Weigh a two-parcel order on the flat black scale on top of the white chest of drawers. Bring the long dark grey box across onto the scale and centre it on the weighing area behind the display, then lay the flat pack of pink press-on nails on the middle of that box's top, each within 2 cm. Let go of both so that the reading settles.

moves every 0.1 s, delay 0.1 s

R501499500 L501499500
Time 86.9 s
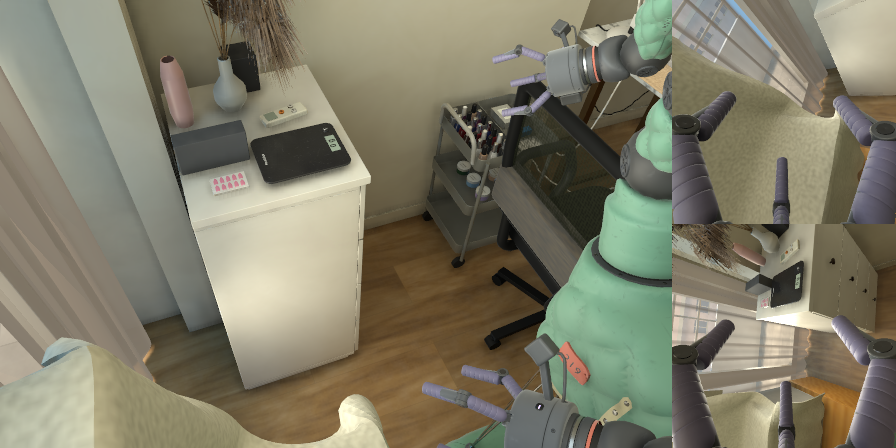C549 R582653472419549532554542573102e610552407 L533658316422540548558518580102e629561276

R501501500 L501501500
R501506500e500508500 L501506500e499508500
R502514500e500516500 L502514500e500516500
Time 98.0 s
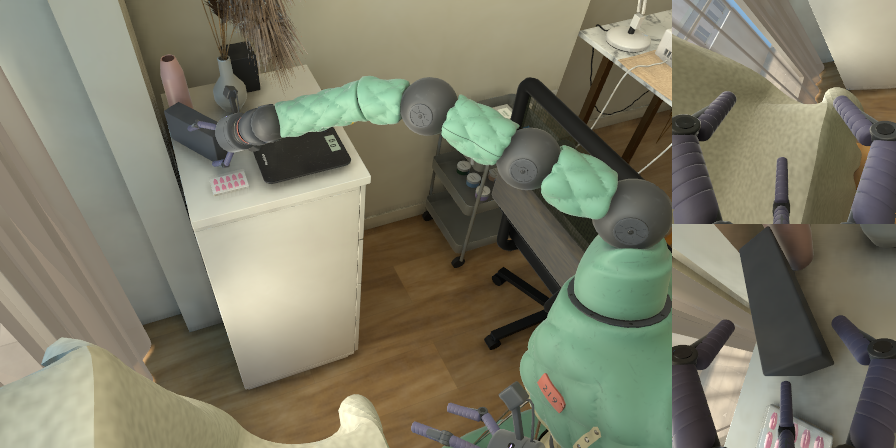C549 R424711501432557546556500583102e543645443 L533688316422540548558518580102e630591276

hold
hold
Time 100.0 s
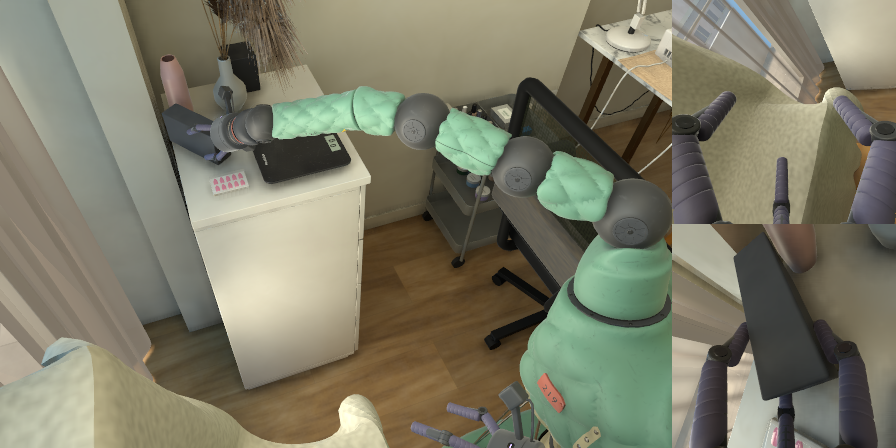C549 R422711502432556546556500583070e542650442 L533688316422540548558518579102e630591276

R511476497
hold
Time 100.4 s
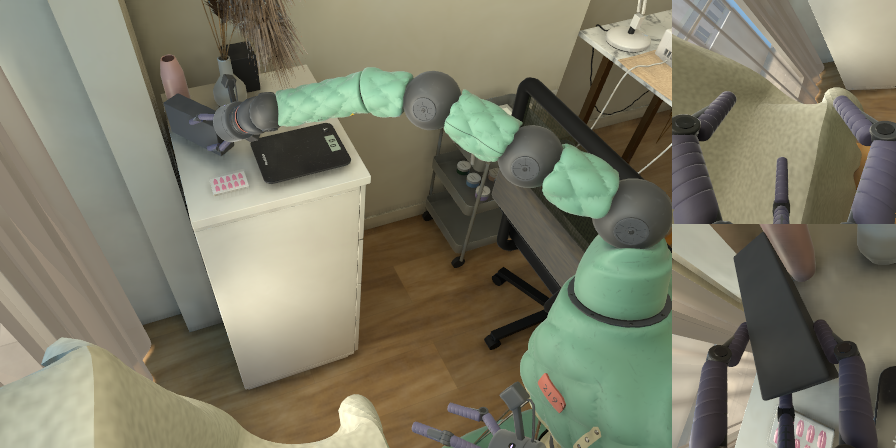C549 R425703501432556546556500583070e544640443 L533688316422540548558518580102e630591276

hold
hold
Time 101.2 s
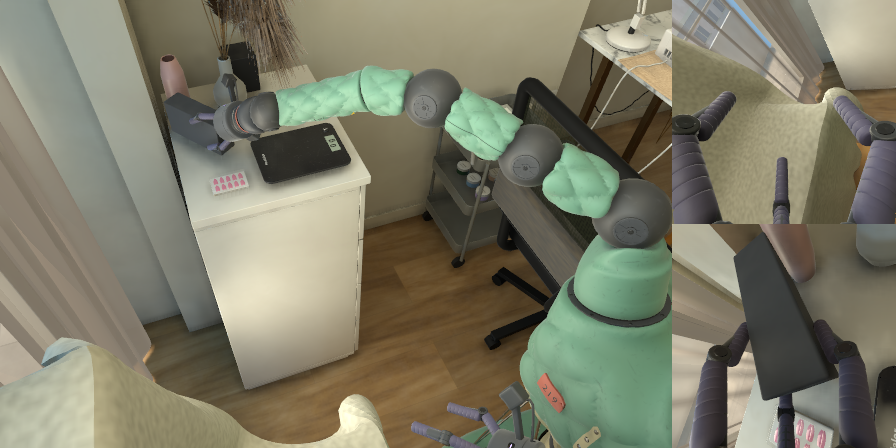C549 R425703501431556547556500583070e545639443 L533688316422540548558518579102e630591276

R503497500e500508499 Le498501501
R512497500500497500500e507496502
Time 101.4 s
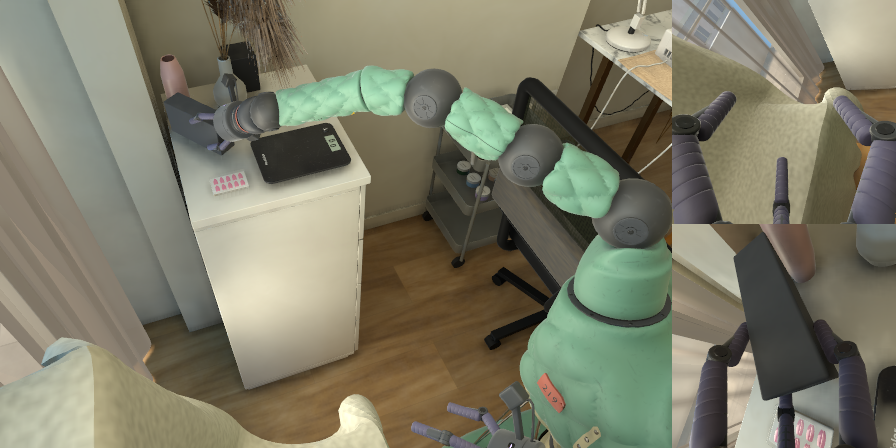C549 R425703501431556547556500583070e545639443 L533688316422540548558518579102e630591276

R525498499500493500500e517475511
R541497499501487501500
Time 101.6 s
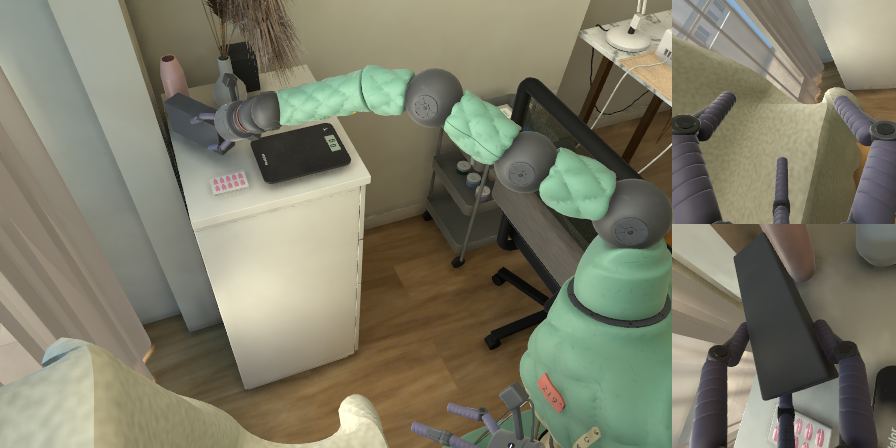C549 R426703501431556546556500583070e545639443 L533688316422540548558518580102e630591276

R553495497500482501500e535450522
R561498494500478500500
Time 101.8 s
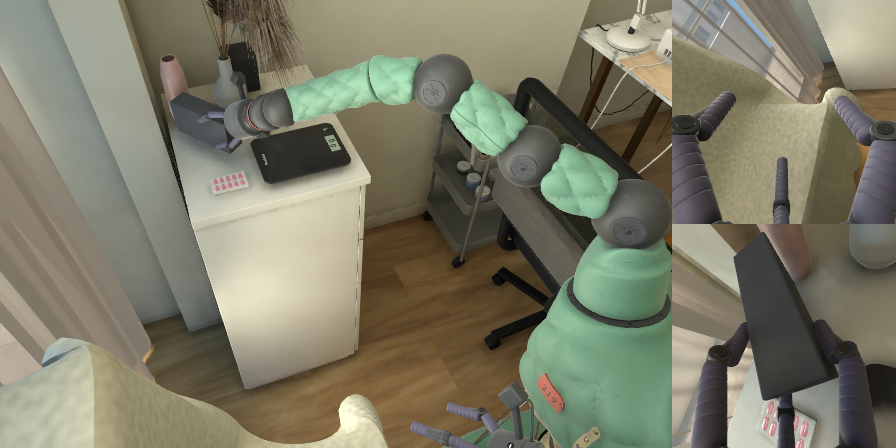C549 R431702502428555542550500586070e549634446 L533688316422540548558518579102e630591276

R566501492499474499500
R576502490499468498500e553463522 Le495499499
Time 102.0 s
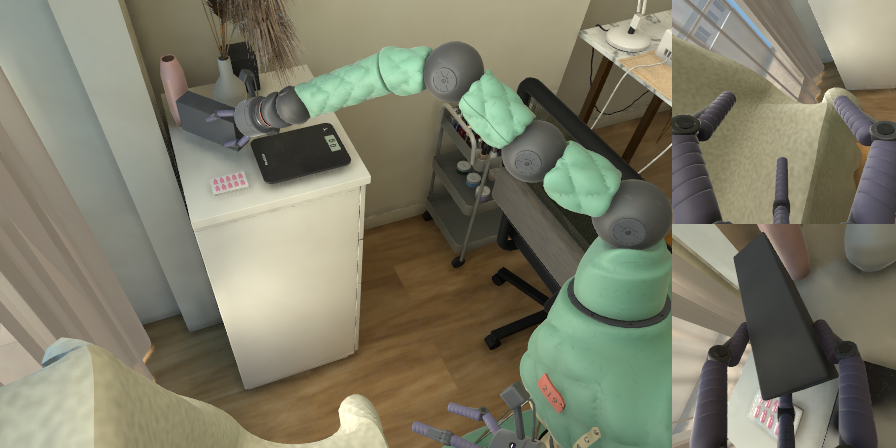C549 R435702503425554539546499589070e552629448 L533688316422540548558518580102e631592276

R588495490498463498500e560456525
R598487489497457498500e564450528 Le488493498
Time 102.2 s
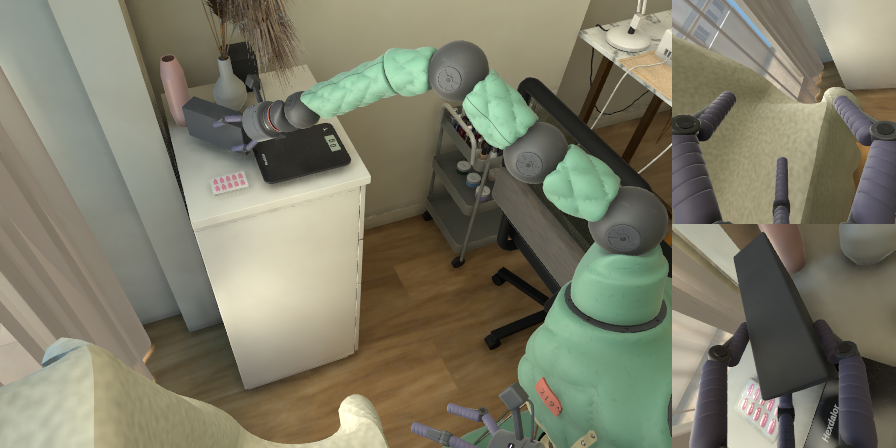C549 R440705503425554539544496590070e555629449 L533688316422540548558518580102e632593276

R605494484494450499500
R610503481490446499500e567474532 Le498503502
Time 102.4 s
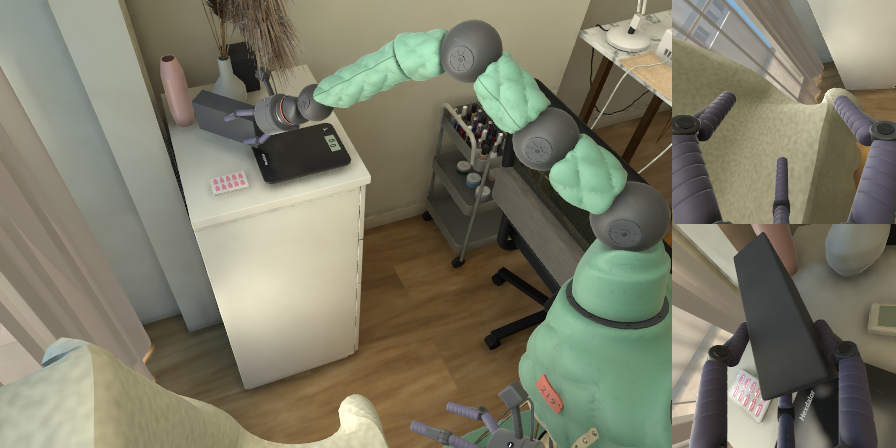C549 R448701504425553539540489591070e559621450 L533687316422540548558518579102e630591275

R609508479484444500500
R597513479478448499500e560505528 Le502505500
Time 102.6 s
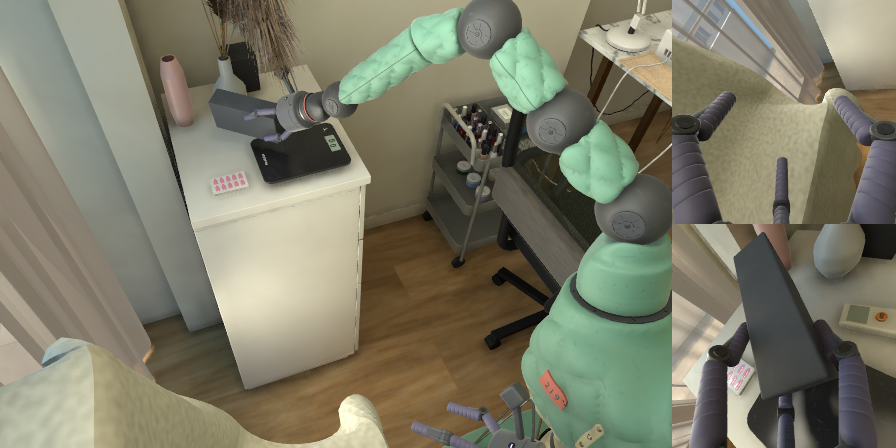C549 R457699504424552538534481592070e565611452 L533687316422540548558518579102e629590276

R578510483e551517522 Le503503499
R547509494e536532516 Le504505499
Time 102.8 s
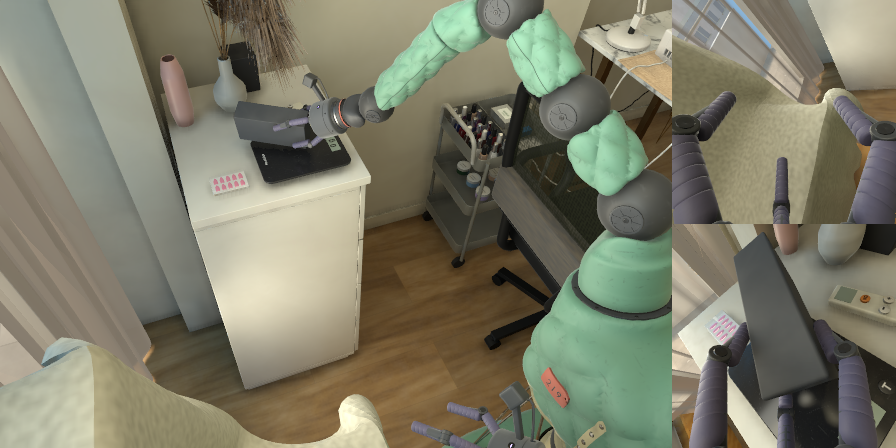C549 R477703499417550527514473595070e572604455 L533688316422540548558518579102e628590276

R523507503e525540511 Le504504499
R508503508e520542509 Le504503498
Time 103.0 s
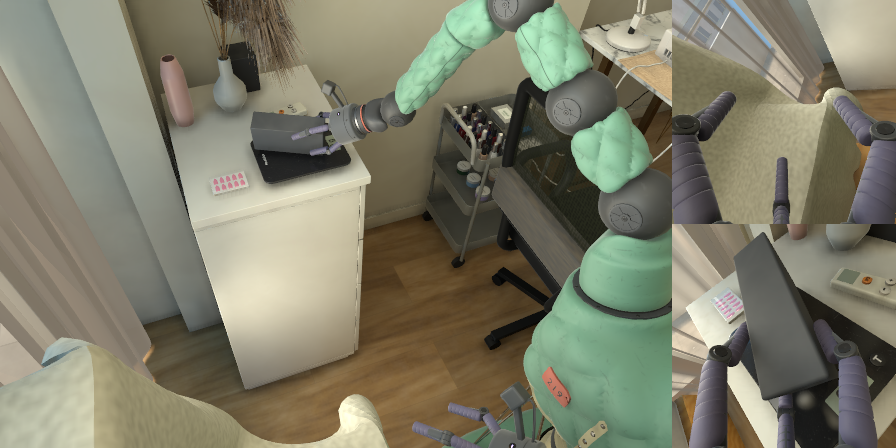C549 R484706497416550521508473596070e576603457 L534688316422540548558518579102e629591276

R506503509468479494532e518543508 Le503503498
Re518543508 Le502502497
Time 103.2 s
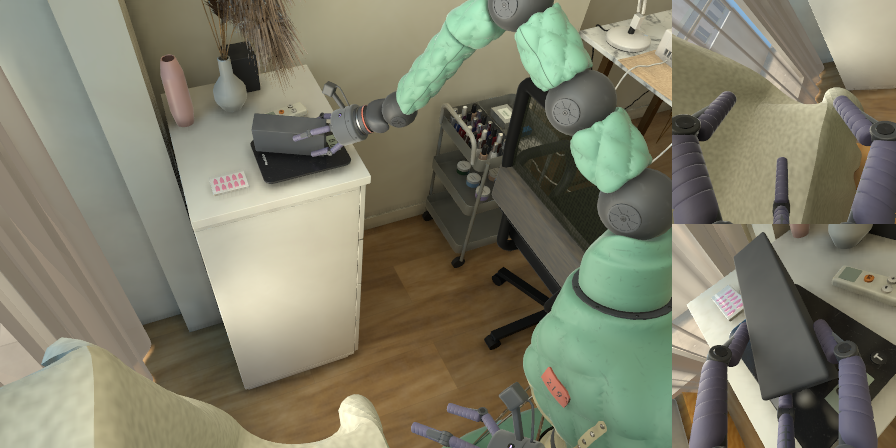C549 R484706497416550521508473596070e576603458 L533688316422540548558518579102e629591276

Re518542507 Le501502496
Re518541506 Le500502496
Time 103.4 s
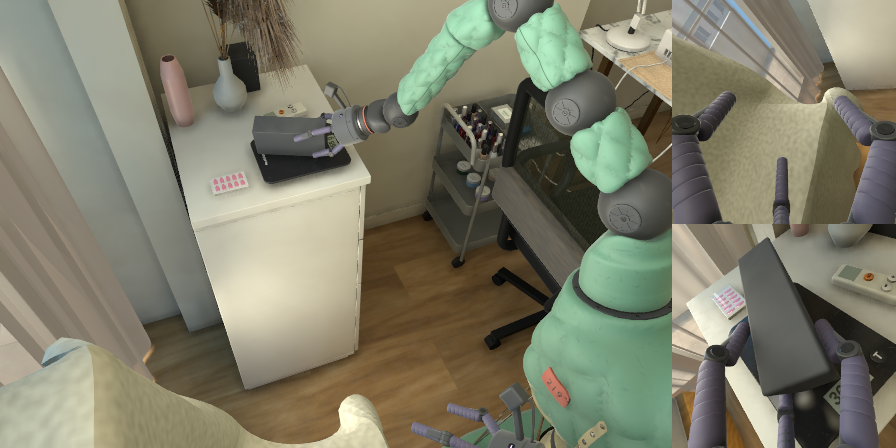C549 R485707497416550521508473596079e577603458 L533688316422540548558518579102e629591277

Re518540506 Le500501496
R503498508e518540506 Le500501496
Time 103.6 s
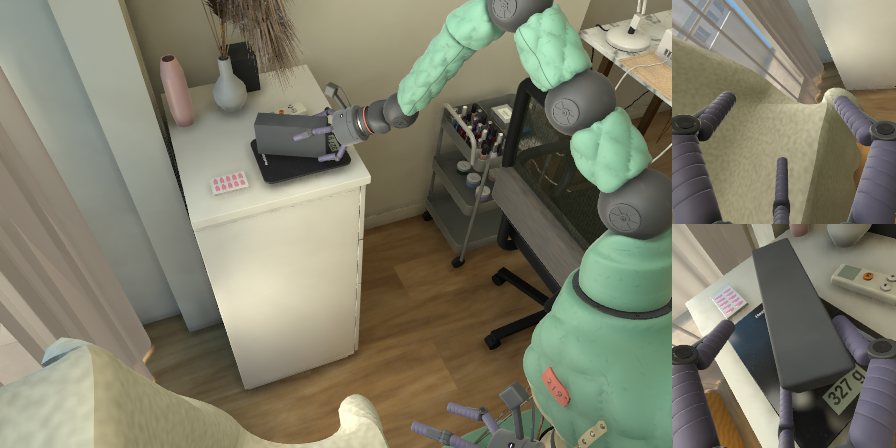C549 R485707497416549521508473596102e576603458 L533688316422540548558518579102e629591277

Re518540506 Le500502496
Re518540506 Le500502496
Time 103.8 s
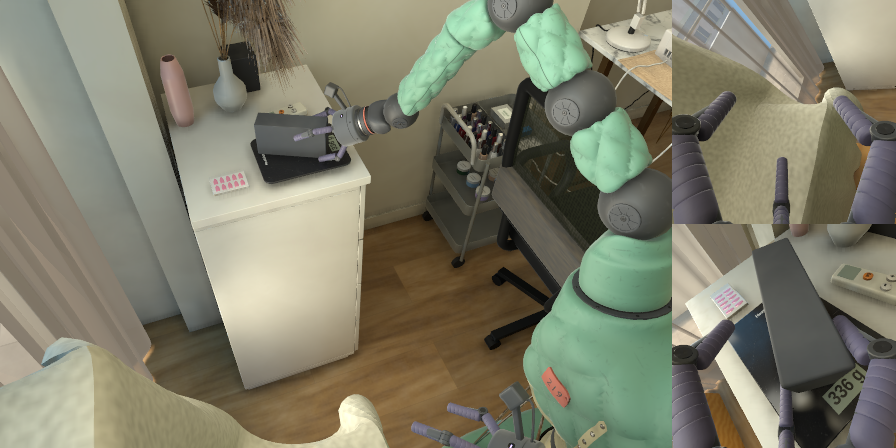C549 R485707497416549521508473596102e576603458 L533688316422540548558518579102e629591277

Re518540506 Le500502496
Re518540506 Le500502496
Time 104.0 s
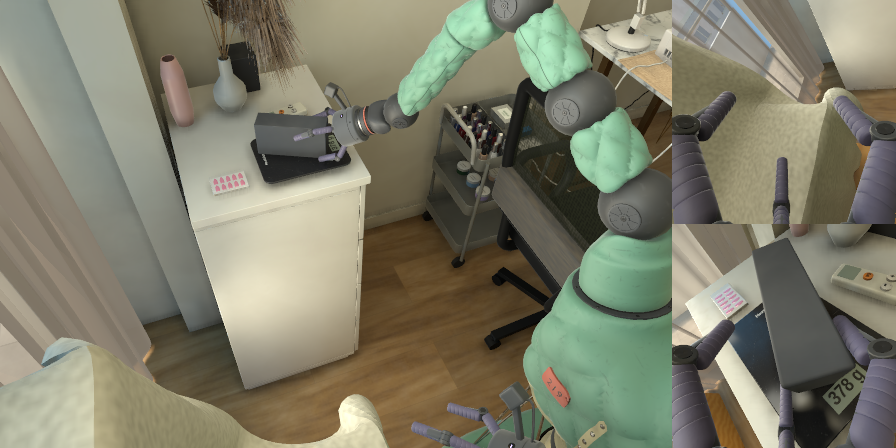C549 R485707497416549521508473596102e576603458 L533688316422540548558518579102e629591277

Re518540506 Le500502496
Re518540506 Le500502496
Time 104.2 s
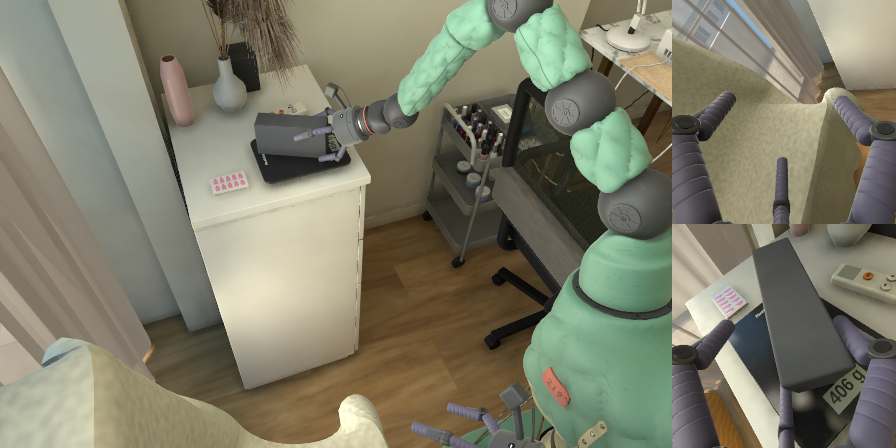C549 R485707497416549521508473596102e576603458 L533688316422540548558518579102e629591277

Re518540506 Le500502496
Re502504497 Le500502496
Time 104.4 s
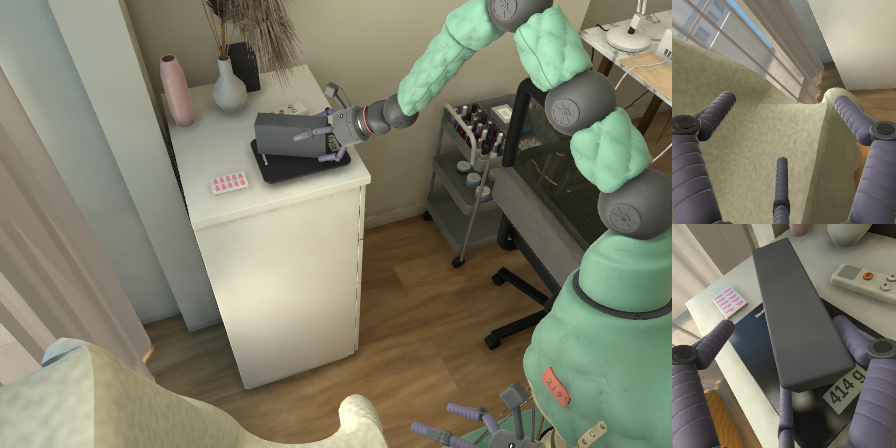C549 R485707497416549521508473596102e576603458 L533688316422540548558518579102e629591277

Re502504497 Le500502496
R505495499501499500500
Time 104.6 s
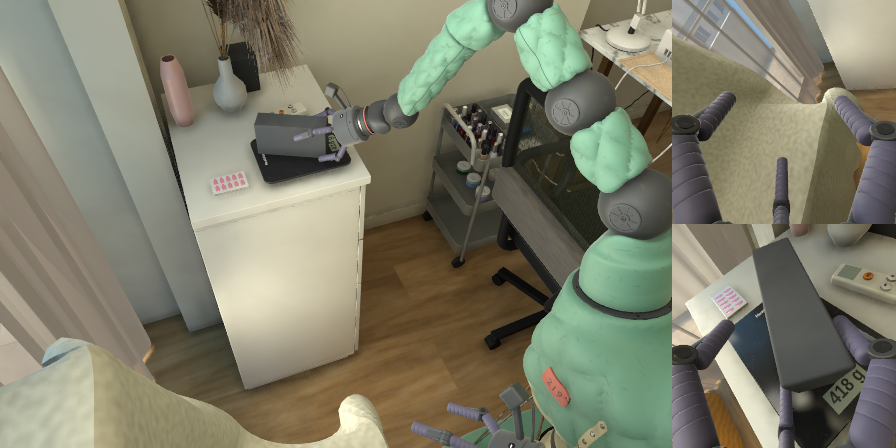C549 R485707497416549521508473596102e576603458 L533688316422540548558518579102e629591277

R512491499504498499500
R520485498508496499500
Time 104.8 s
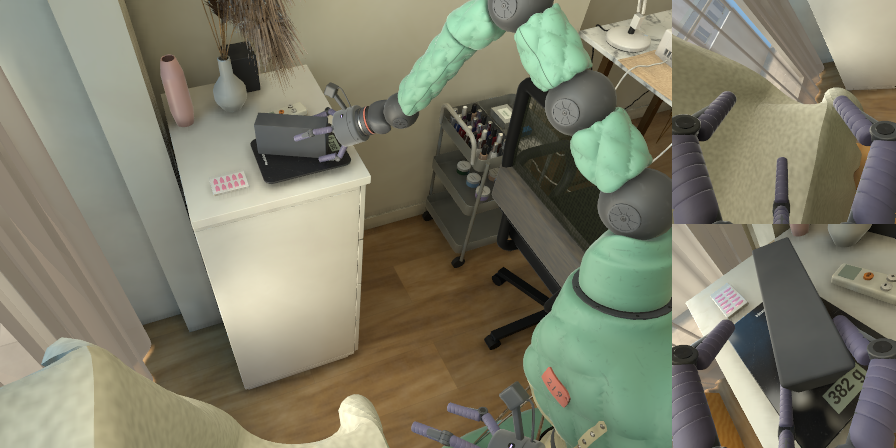C549 R485707497416549521507472596102e577603458 L533688316422540548558518579102e629591277

R526478497512494498500
R528472495516491497500
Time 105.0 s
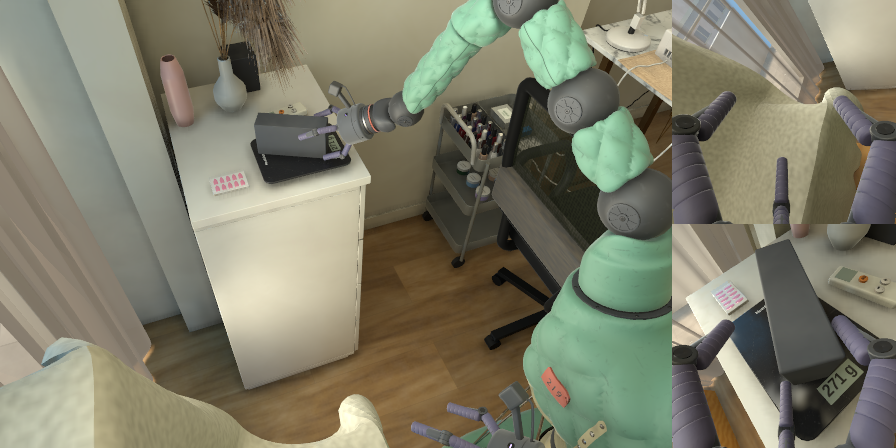C549 R488705497415549521505468595102e578601458 L533688316422540548558518579102e629591277

R528468493519490496500
R525467492518490496500
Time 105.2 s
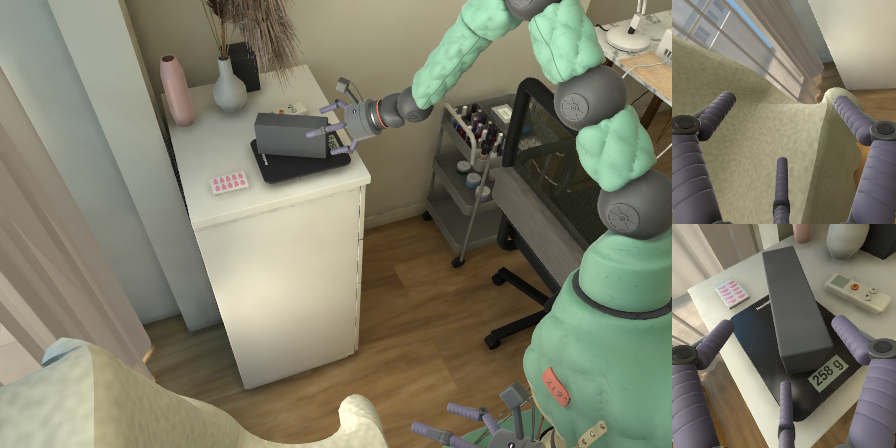C549 R493701496415549521500460591102e581598457 L533688316422540548558518579102e629591277

R521468491516491496500
R515475493512493497500
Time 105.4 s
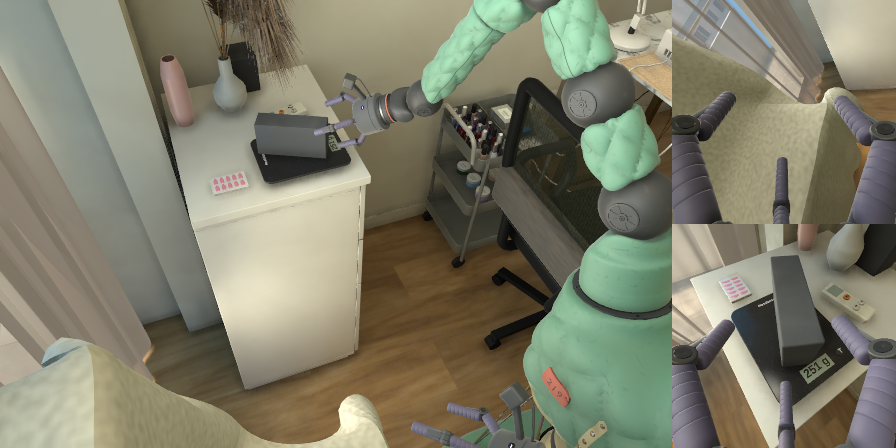C549 R497696495415549522494450587102e585593454 L533688316422540548558518580102e629591277

R510484495
hold
